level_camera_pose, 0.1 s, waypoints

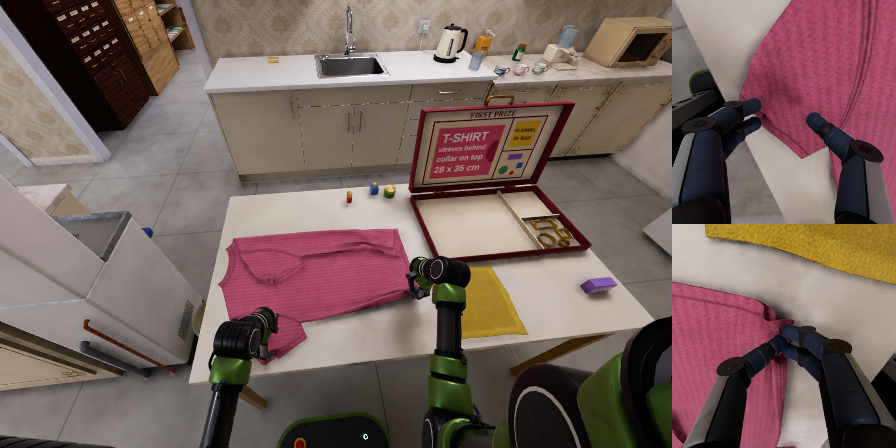R 257 802 407, 0 100 0, 38 0 -92, 0, tips 0 -5 145, 12 6 147, -12 4 146. L -193 806 251, 0 100 0, 20 0 98, 50, tips 0 34 145, 12 -33 147, -12 -33 147. Base. Head -6 49. Camera 847, 0 75 66, 100 0 0
R564700352500600500538500408000t500500500i500500500m500500500 L452701313500600500520500598050t500500500i500500500m500500500 B500500500 E500500

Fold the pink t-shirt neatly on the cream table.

R564700352500600501538501408000t500528481i500476487m500479488 L452703313500600500520500598050 B501500500
